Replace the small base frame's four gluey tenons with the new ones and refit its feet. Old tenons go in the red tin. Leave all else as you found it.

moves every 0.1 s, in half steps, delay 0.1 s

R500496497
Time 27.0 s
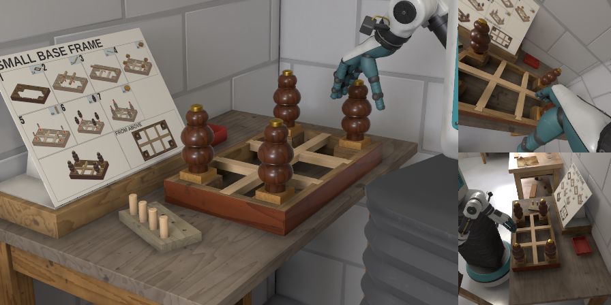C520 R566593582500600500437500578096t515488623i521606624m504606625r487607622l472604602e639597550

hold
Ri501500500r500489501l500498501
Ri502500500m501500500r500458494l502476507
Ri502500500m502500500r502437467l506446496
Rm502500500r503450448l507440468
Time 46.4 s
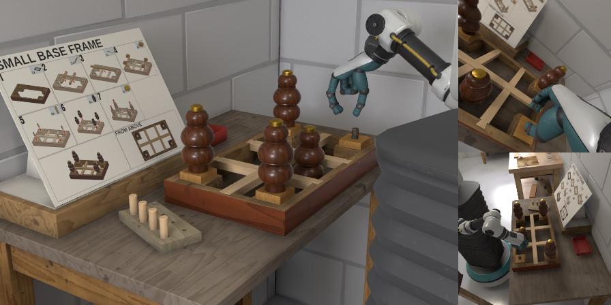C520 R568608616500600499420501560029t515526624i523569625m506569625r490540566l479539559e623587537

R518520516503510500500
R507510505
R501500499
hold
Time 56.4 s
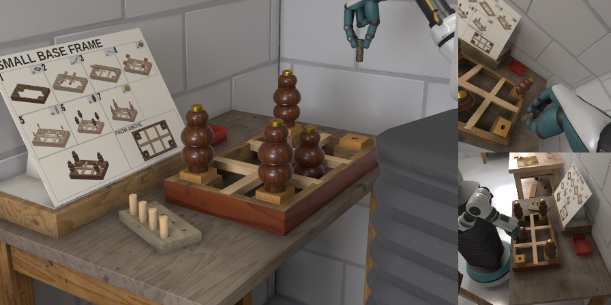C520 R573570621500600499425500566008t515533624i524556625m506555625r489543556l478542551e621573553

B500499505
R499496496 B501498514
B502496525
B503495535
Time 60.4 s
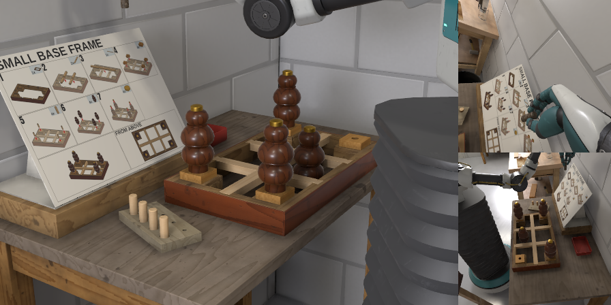C520 R449534589499600509401500487007t516533624i524556625m506555625r489543556l478542551e523543564

R502490602513508502500
R507500602514508503500
R512514601515510502500
R517522598515510502500
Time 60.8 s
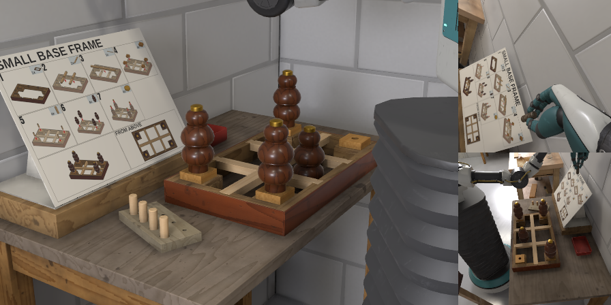C520 R449533611499598518400500492007t516533624i524556625m506555625r489543556l478542551e524534570

R525532594514510501500
R530540589514508501500
R536548581514508501500
R542554575514508501500t501509497i498493497m500497498
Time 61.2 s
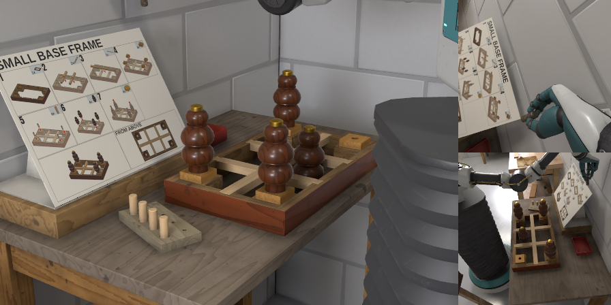C520 R454541632500596527400500499007t516533624i524556625m506555625r489543556l478542551e529534577

R545560570511508500500
R547566563511508500500
R552572556511508500500i498494498m500498499
R552576550511508500500
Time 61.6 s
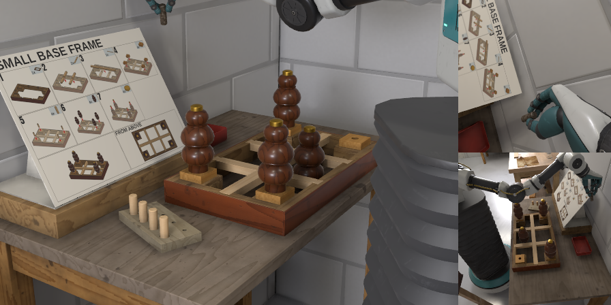C520 R463556648502594535400500505008t516533624i524556625m506555625r489543556l478542551e540542585

R551578543508506500500
R550584536508506500500
R548586532508506500500
R546590526507504499500
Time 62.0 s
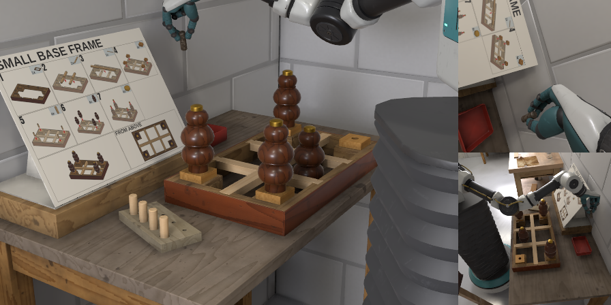C520 R473574657504591542401500510008t516533624i523557625m506555625r489543556l478542551e557551593

R542594521506504497500
R538596517504504499500
R532600514506504500500
R526600511
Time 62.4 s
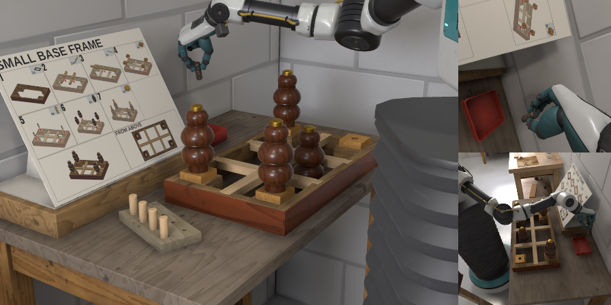C520 R480591662506589545401500513008t516533624i523557625m506555625r489543556l478542551e569555596

R518588505
R513578502
R506558497
R504538496
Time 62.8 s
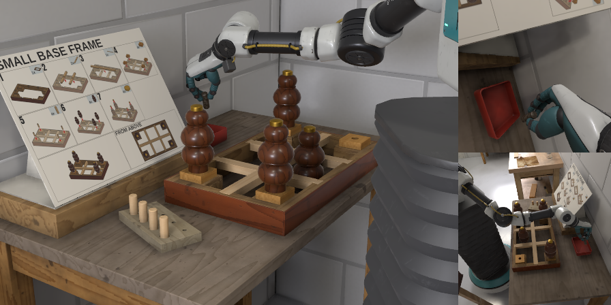C520 R484611664506589546401500514008t516533624i523557625m506555625r489543556l478542551e570562592

R502516496503500500500
hold
hold
hold
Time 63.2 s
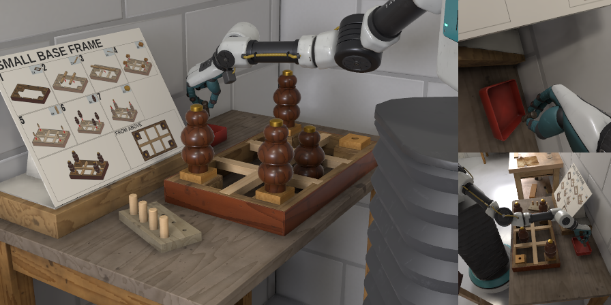C520 R485617664506588547401500514008t516533624i523557625m506555625r489543556l478542551e568565590

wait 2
R503512497
R504530496
R503546494
R502546496
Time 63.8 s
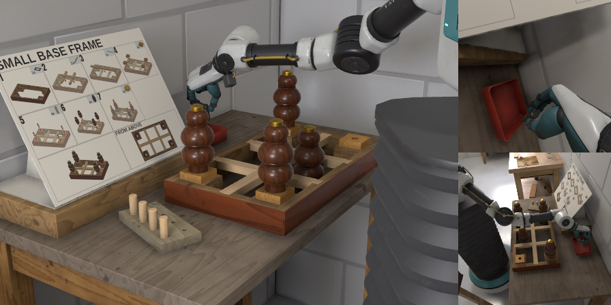C520 R485621664506588547401500514008t516533624i523557625m506555625r489543556l478542551e567566588

R502540496
R502526496
R503512494
Rt500509497
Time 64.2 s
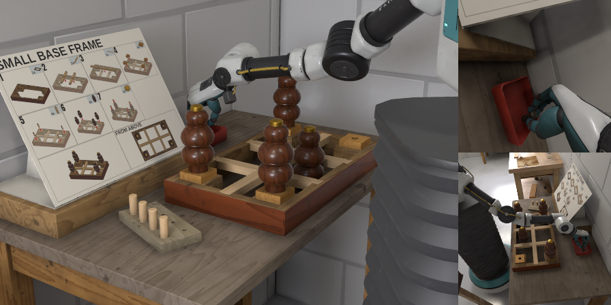C520 R485630664506588547401500514008t516533624i523557625m506555625r489543556l478542551e561568585

hold
hold
hold
hold
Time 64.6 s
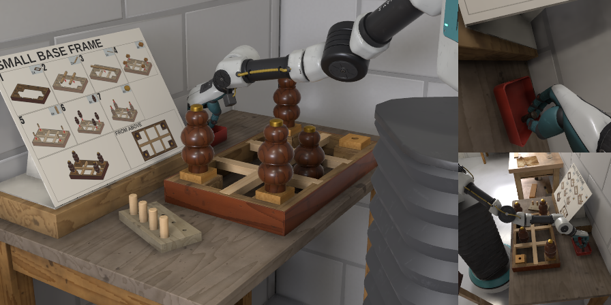C520 R485631664506588547401500514008t515533624i523557625m506555625r489543556l478542551e561568584

R504494496
hold
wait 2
Rt500504499i499496499m500499500
Rt500499500i500499500m500499500
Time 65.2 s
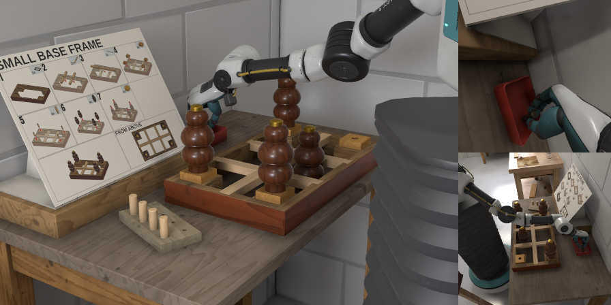C520 R485631664506588547401500514008t515533624i523557625m506555625r489543556l478542551e561568584

Rt500498500i500502500m500502500
Rt500496500i500504500m500504500
Rt500494500i500509500m500511500r500499502l500499501
Rm500509500r501497503l501497503
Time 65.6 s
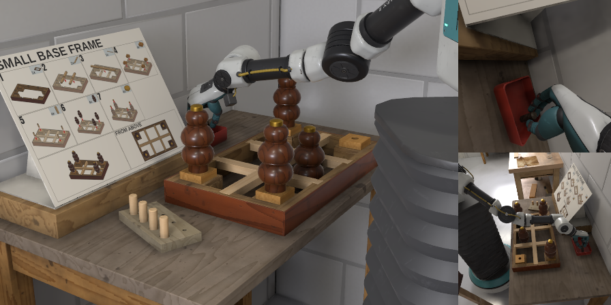C520 R485631664506588547401500514015t515530624i523560626m506559625r489543556l478542551e561568584

Rt500499501r500499505l500499504
Ri500501500r500499504l501499503
R502488496t500502500l501499506
R503474494r500500502
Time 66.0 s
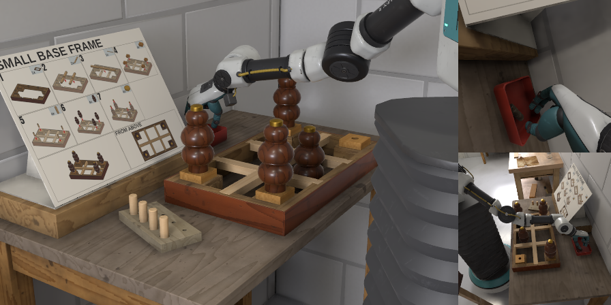C520 R485631664506588547401500514024t515527625i524566626m506566625r490541561l478540555e561568584

R503458494t500496500i500504500m500504500r500500502
R504448496500502500500t500496500r500500502
R503434492500504500500r500500502
R504418483500508500500r500500502
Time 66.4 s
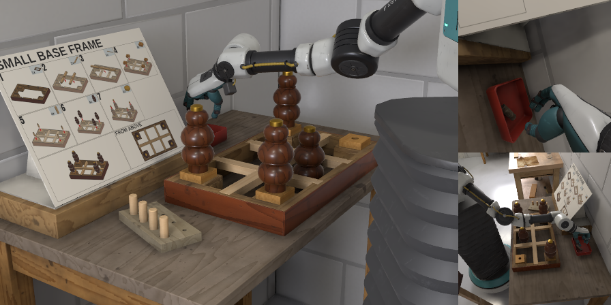C520 R485622664507588547401500515030t515524624i524570626m506570625r490541564l479539559e566567587

R505406470497514500500r500500502
R507404455497520500500
R508406441497522500500
R507414428496524501500
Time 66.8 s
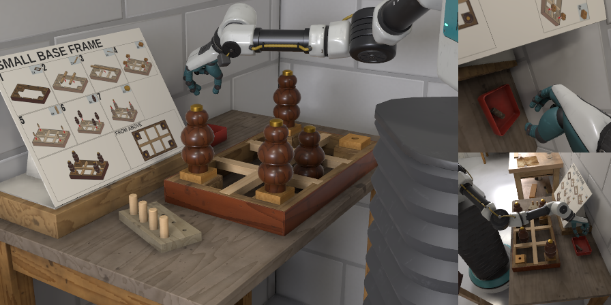C520 R486604657512589545403500526031t515524624i524570626m506570625r490541566l479539559e575562594

R507424420496524501500
R505436411496522501500
R502444405496516501500
R500452400493510501500
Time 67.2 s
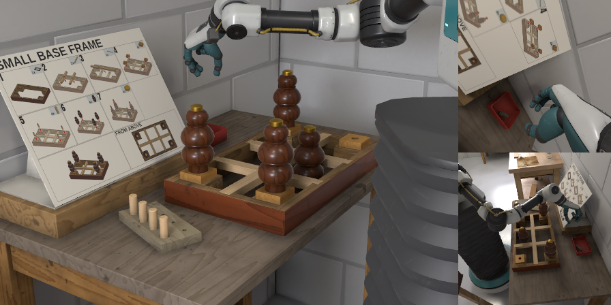C520 R487589639517590540409499541031t515524624i524570626m506570625r490541566l479539559e581555599

R498460398493504501500
R496468395491498502500
R493474392491492502500
R490478392491486502500
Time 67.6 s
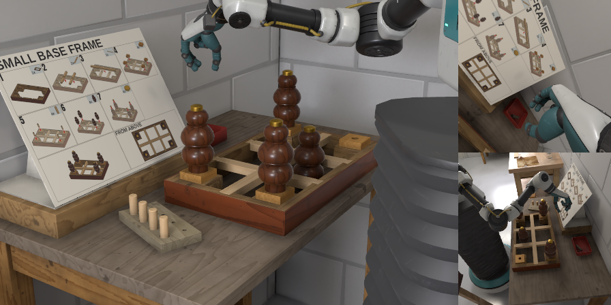C520 R487582617516592536409500542031t515524624i524570626m506570625r490541566l479539559e579559596

R487484392491480502500
R486490390491476502500
R485496389490474501500
R484500392489470502500
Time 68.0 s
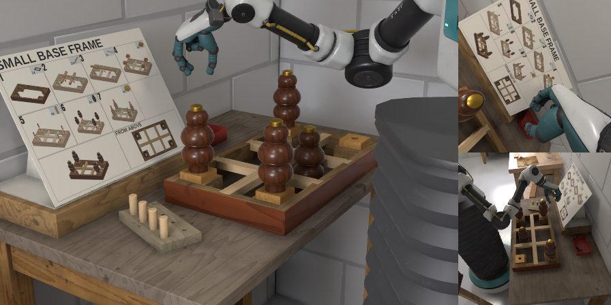C520 R484579595509594532404500528031t515524624i524570626m506570625r490541566l479539559e572572585

R483504393489466502500
R483508396490466501500
R483512396489466500500
R483516396486464499500
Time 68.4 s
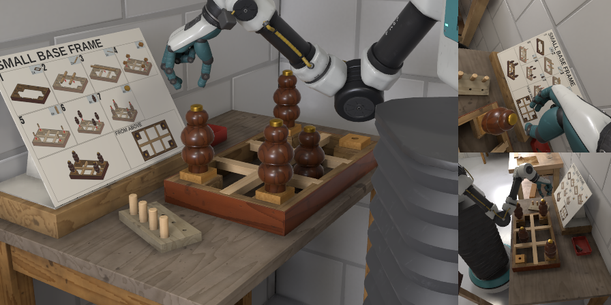C520 R480581572501597526400500504031t515524624i524570626m506570625r490541566l479539559e564584568

R483520399486464499500
R481526400487464498500
R481532403487466498500
R483538402486466497500
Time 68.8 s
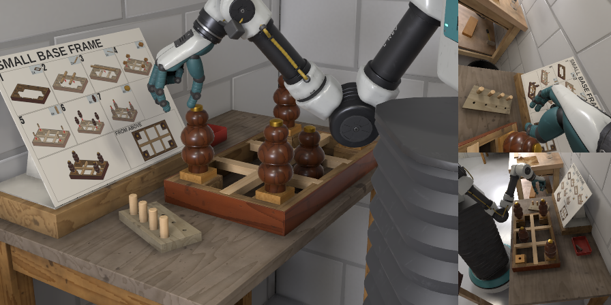C520 R476587551497599516403500478031t515524624i524570626m506570625r490541566l479539559e559591550

R485546407487470495500
R485554410487472495500
R488566419487476495500
R489576429489480497500
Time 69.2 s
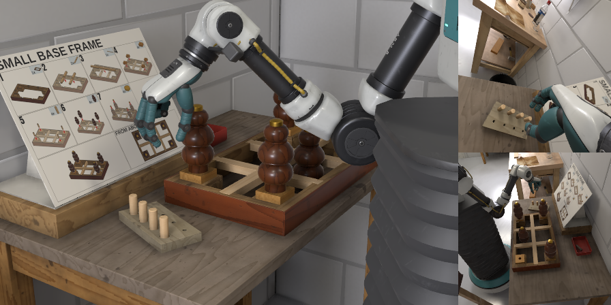C520 R472598531498600506410500457031t515524624i524570626m506570625r490541566l479539559e558594533

R492578444492484497500
R496576460494490497500
R498564477497494500500
R500548489
